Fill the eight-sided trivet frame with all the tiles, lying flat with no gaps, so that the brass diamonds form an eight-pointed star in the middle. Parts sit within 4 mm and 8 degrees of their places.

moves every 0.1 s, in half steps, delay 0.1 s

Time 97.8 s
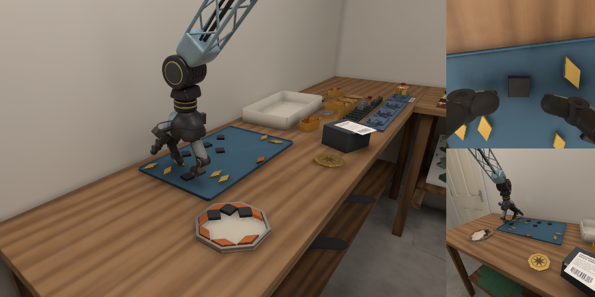C524 R472601446495600506433492574044t500465658i530624657m500532660r470624657e547453396

R497514500500498500500t500503500m500495500
R497520500m500495500
R498520501t500504500m500495500
R500518500t500506500m500495500
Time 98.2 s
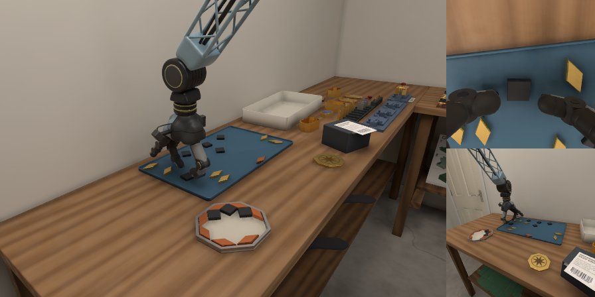C524 R471603446495600506432492573037t500467658i530624657m500528660r470624657e546455397

R501518502m500495500
R501516502m500495500
R500510500t500504500m500495500
Rm500495500
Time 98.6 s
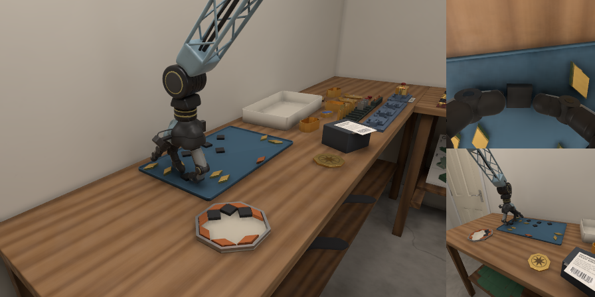C524 R471607446495600506432492573027t500472658i530624657m500522660r470624657e545457398

R500500500t500504500m500495500
Rt500504499m500495500
Rt500501499m500498499
Rt500501498i500495504m500497498r500496504
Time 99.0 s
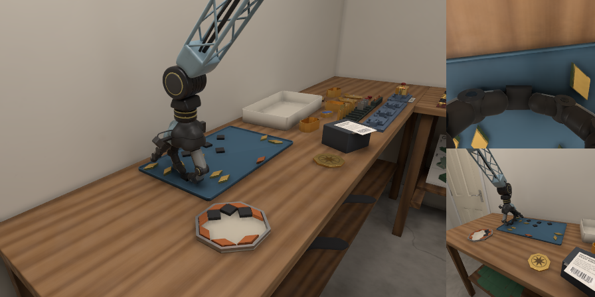C524 R471607446495600506432492573022t500474659i530624657m500519661r470624657e545457398

Ri500494505r500494505
Ri500493506r500494505
Ri500493505
Rr500496503
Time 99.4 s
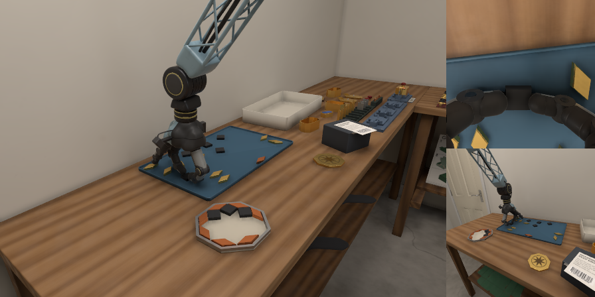C524 R471607446495600506432492573022t500474658i530618662m500519660r470619662e545457398

R500494500i500496503r500496503
R500482500
R503468488500498500500r500497502e508476484
R509454468e516460471
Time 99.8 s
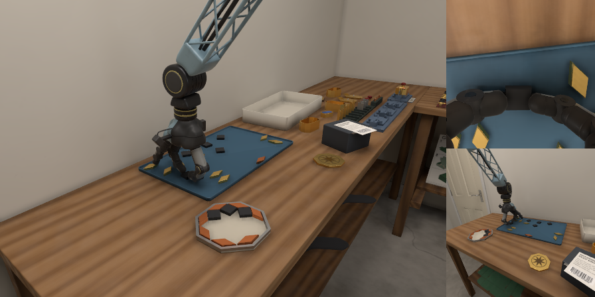C524 R471605446495600506432492573022t500474658i530614666m500519660r470615665e546456398

R515452449500496500500e520452460
R520456436500496500500
R525470419500494500500
R530486396499492498500
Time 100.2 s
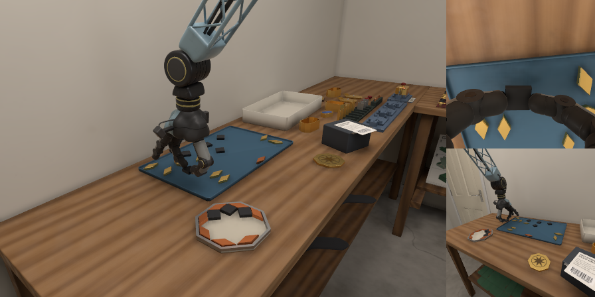C524 R475596433494600506430491571022t500474658i530613666m500519660r470613666e551445388

R537496381500490497500
R537500376502490499500
R537502378502492499500
R536504387499492498500
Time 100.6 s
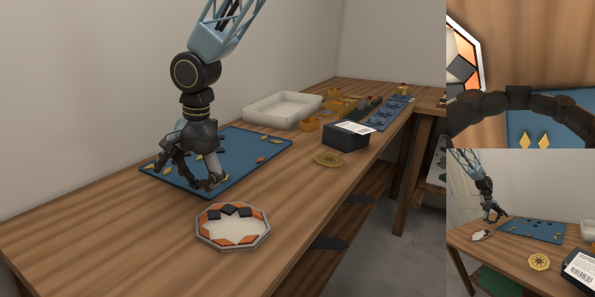C524 R482595409494600506425491566022t500474658i530613666m500519660r470613666e555438374

R529514404499492498500
R523524426
R517532445500496500500
R513530461
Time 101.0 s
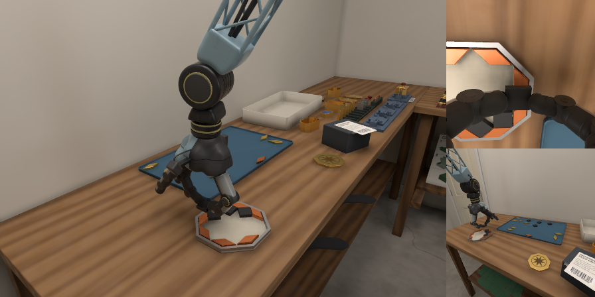C524 R487600393494600506423491563022t500474658i530613666m500519660r470613666e557438365

R507520475499498498500
R504510489
hold
hold
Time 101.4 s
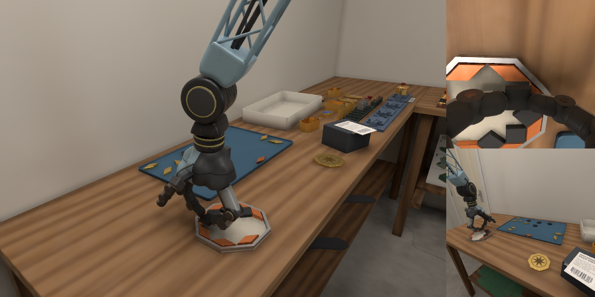C524 R488602389494600506422492562022t500474658i530613666m500519660r470613666e556439363

hold
R500502500
R503506500
R503510500501500502500
R503510500
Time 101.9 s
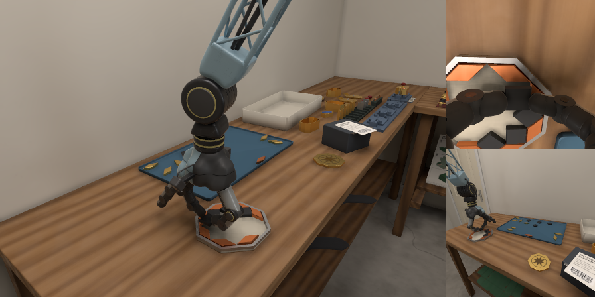C524 R489603389495600505422492562022t500474658i530613666m500519660r470613666e556440364

R500510500
R500510500
R500508500
R500504500
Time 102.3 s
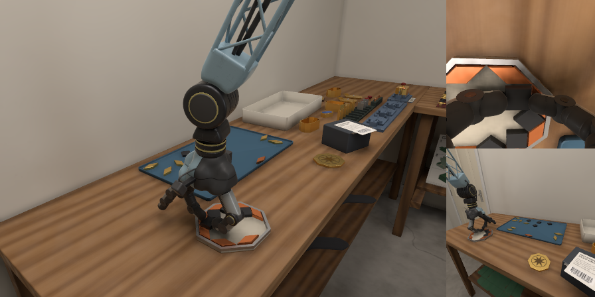C524 R489605390494600506422491562022t500474658i530613666m500519660r470613666e555441363

R498502501
R496500501
R497500500
hold
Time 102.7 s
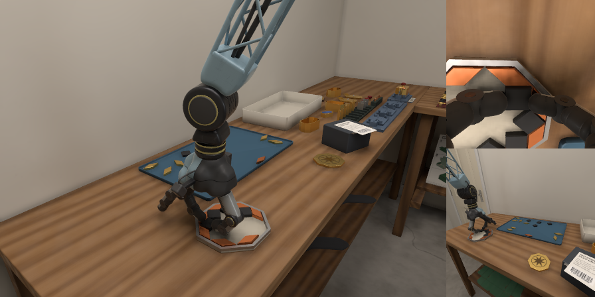C524 R488606390494600506422491562022t500474658i530613666m500519660r470613666e555442364

hold
hold
R500500500498500501500t500501500m500499499
Rt500501500m500499500
R501498502498500501500t500499500m500501500
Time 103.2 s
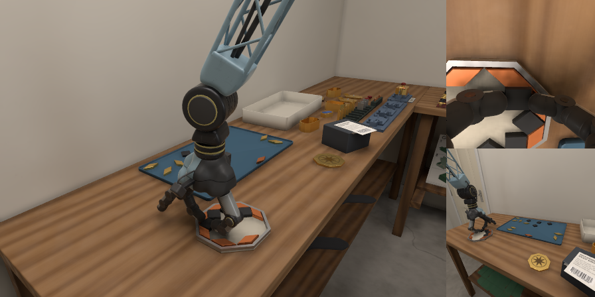C524 R488606389493600505422491562022t500474658i530613666m500519660r470613666e555441364

R500494500
R500486500t500498500m500502500
R499476506t500496500i500505496m500507500r500505496
R499466528500492500500t500493500i500508494m500510500r500508494
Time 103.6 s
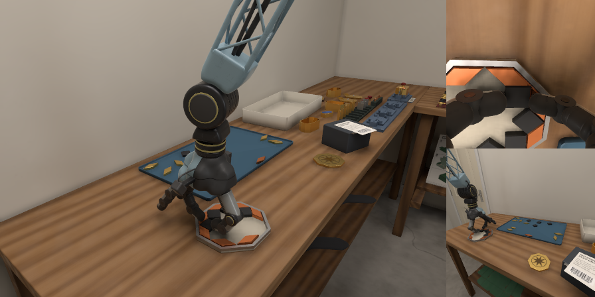C524 R488604390493600505422491562024t500472658i530613666m500520660r470613666e556439365

R499460556500482500500t500491500i500509493m500511500r500509493e510472544
R498462581499472498500t500494500i500507494m500508500r500507494e508472568
R496468595499466498500t500498500
R495482611500462500500r500503498
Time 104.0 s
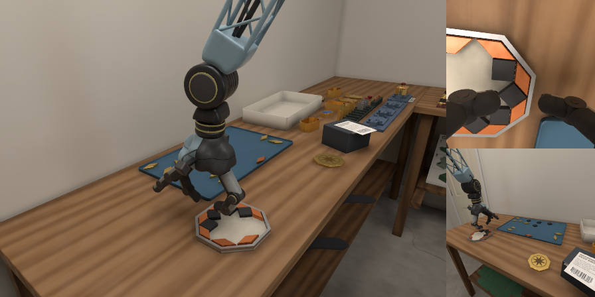C524 R488597401493600504414492551043t500465658i530623659m500531660r470622659e558434377

R494494624500460500500
R496500632500456500500i500501499
R494500636499454498500
R493500639500454500500
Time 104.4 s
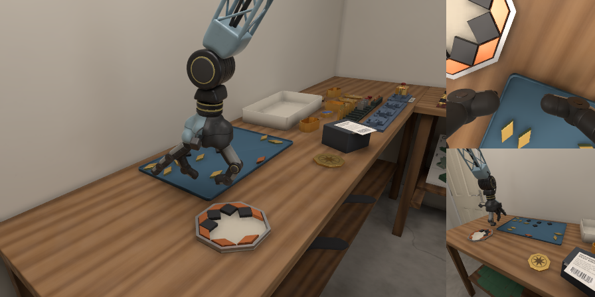C524 R487595426492600502403492523044t500465658i530624657m500532660r470625657e558435401

R493500642500452500500
R496500642500452500500
R494500644500452500500e519534613
R494500644500452500500e519540607
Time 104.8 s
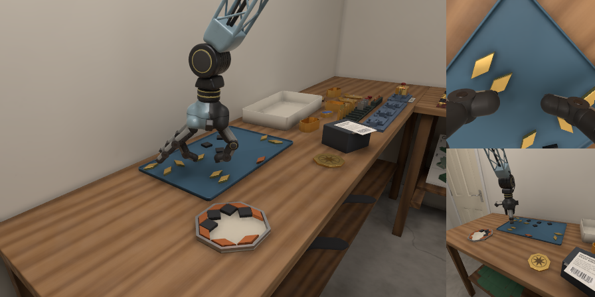C524 R485595451492600499400492494044t500466658i530624657m500532660r470625657e560439420

R493502642500452500500e521546606
R493500639500452500500e523550602
R495502635501454502500e522556593
R495512615501460502500e518558579
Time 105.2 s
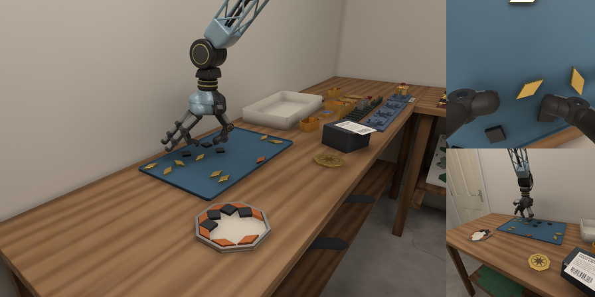C524 R484595483494600496410493457044t500466658i530624657m500532660r470625657e565451446

R494522594501468502500e511560562
R495526568500478500500e506554545
R497522550500484500500e504542532
R499512528501490502500e501524519
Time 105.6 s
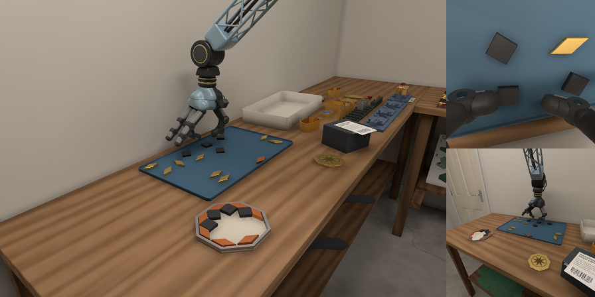C524 R483599501495600495421493439044t500466658i530624657m500532660r470625657e567462456

R498506511e502508506
hold
R500498500
hold
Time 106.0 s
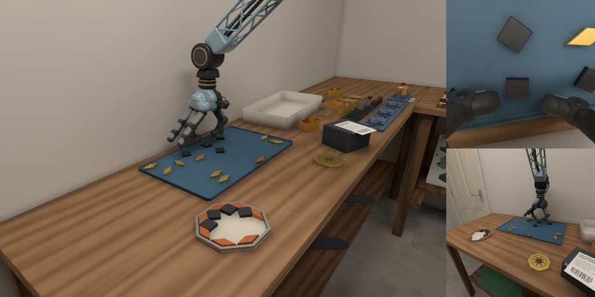C524 R483601503494600495423492436044t500466658i530624657m500532660r470625657e567464457

hold
R500512500t500502500m500499500
R500522503500498500500t500506500m500496500
R500528503t500506500m500495500
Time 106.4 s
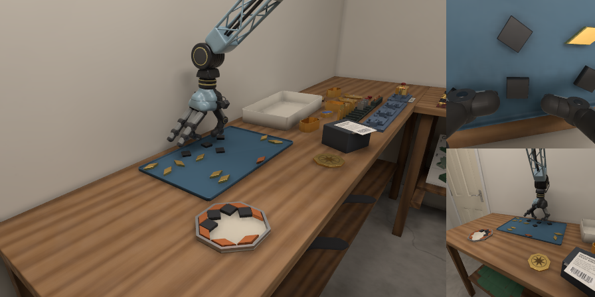C524 R483602504494600495423492437043t500466658i530624657m500532660r470625657e566465457

R500524503t500505500m500495500
R500518500t500504500m500495500
R502512499m500495500
R502506499m500495500
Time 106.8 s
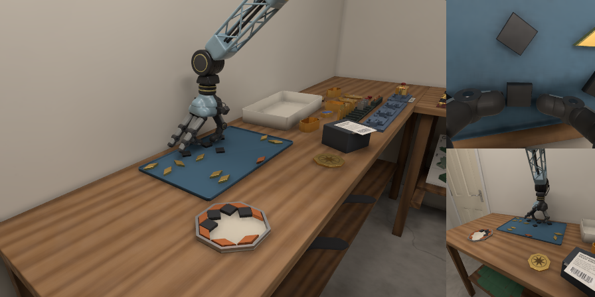C524 R483606504494600495424492436031t500472658i530624657m500526660r470625657e566468458

Rt500503500m500495500
R500500500t500503500m500495500
Rt500504500m500495500
Rt500504500m500495500
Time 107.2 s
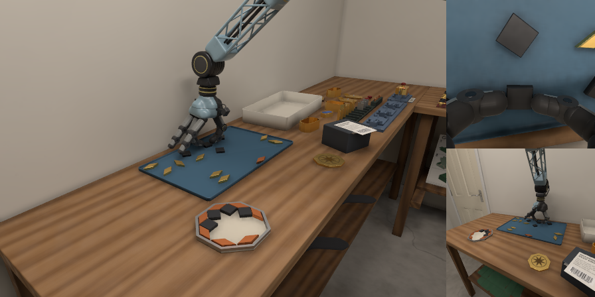C524 R483607504494600495424492436024t500474658i530624657m500521660r470625657e566468458

Rt500500499m500499499
Rt500501498i500496503m500497498r500497502
Ri500494505r500496504
Rt500502499i500494505m500496499r500494505
R500494500i500495504r500492506
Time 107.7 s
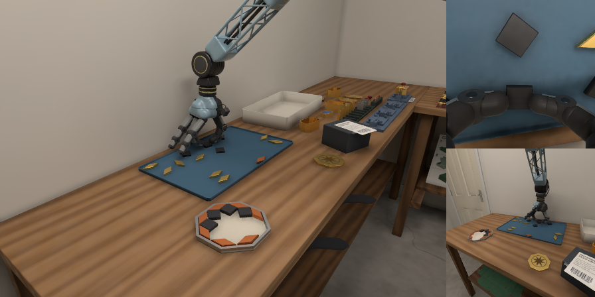C524 R483607504494600495424492436022t500475658i530620660m500520660r470622659e566468458

R500482500i500495504r500495504
R502468489500502500500i500495504m500496498r500495503
R504454465500504500500
R505450439500508500500
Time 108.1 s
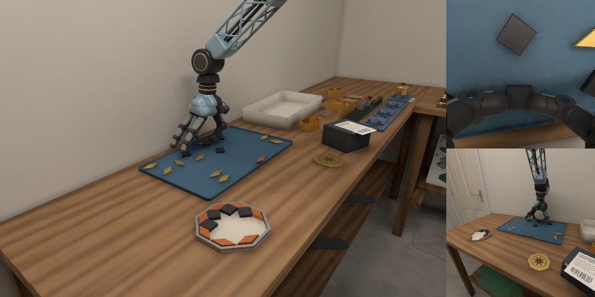C524 R483603502494600495423492437022t500474658i530615665m500519661r470615665e567463456

R506456421500510500500
R509472404499512498500
R511486383499516498500
R511496363500518500500
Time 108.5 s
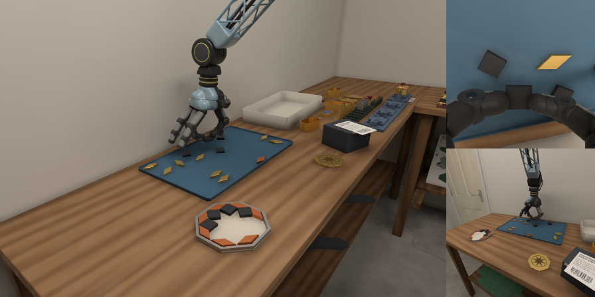C524 R485595486493600496419492443022t500474658i530613666m500519661r470613665e566449446

R510498356500520500500
R512500357500520500500e481452407
R512500357499520498500
R513500356499518498500
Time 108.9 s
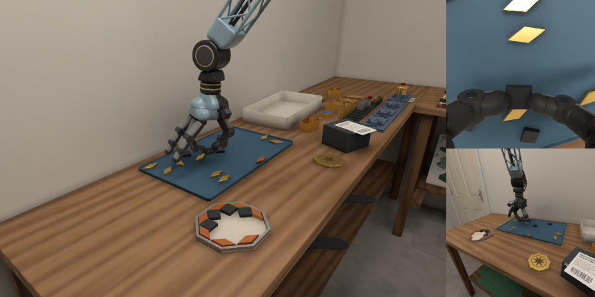C524 R487595457492600497411492455022t500474658i530613666m500519661r470613665e563439427

R513498356499518498500
R513498359500520500500
R512500357500520500500
R512500357500518500500
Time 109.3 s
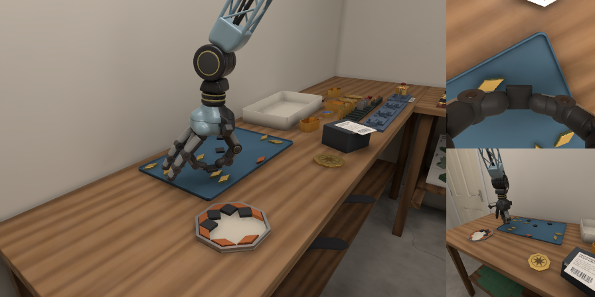C524 R489595428492600498406492467022t500474658i530613666m500519661r470613665e561433408

R513500356499518498500
R512500362499518498500
R511502370502518499500
R510512388502514499500
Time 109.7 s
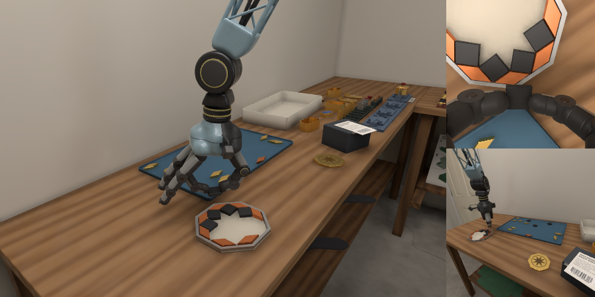C524 R492595400492600499402492480022t500474658i530613666m500519661r470613665e561430387

R508526412500510500500
R506534438500508500500
R504530458500506500500
R503520470
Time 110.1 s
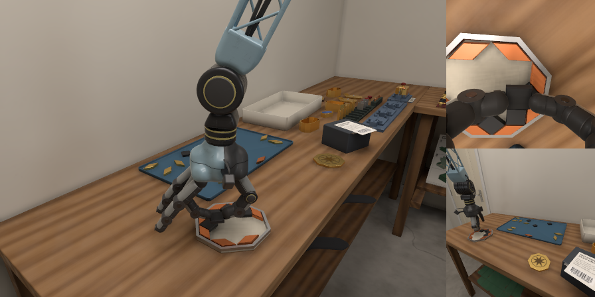C524 R493600383493600500401493488022t500474658i530613666m500519661r470613665e559433376

R502510486498502501500
hold
hold
hold
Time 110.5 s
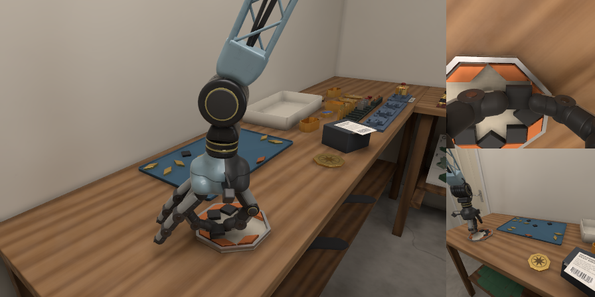C524 R493602381492600500401492489022t500474658i530613666m500519661r470613665e558434375

R501504502
R501506502500498500500
R501508502
R498508501
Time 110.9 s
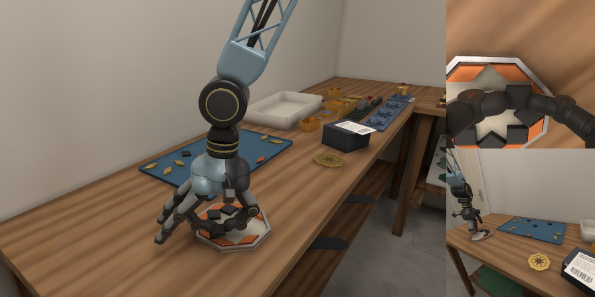C524 R493603381492600500401492488022t500474658i530613666m500519661r470613665e558435375

R500510500
R500510500
R500508500
R500506500
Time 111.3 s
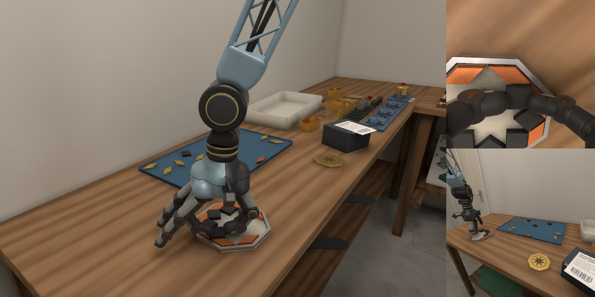C524 R493605381492600500401492488022t500474658i530613666m500519661r470613665e557436375

R500504500
R499502498500502500500
hold
hold
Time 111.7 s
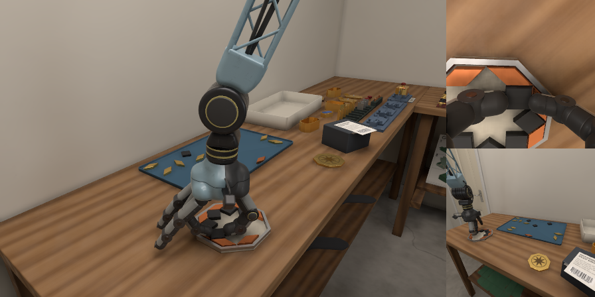C524 R493606381492600500401492489022t500474658i530613666m500519660r470613665e556436375

hold
Rt500502499r500500501
R500500500497500500500t500501500m500499500r500500501
R500498500t500499500m500501500r500499500
R498496501r500499500
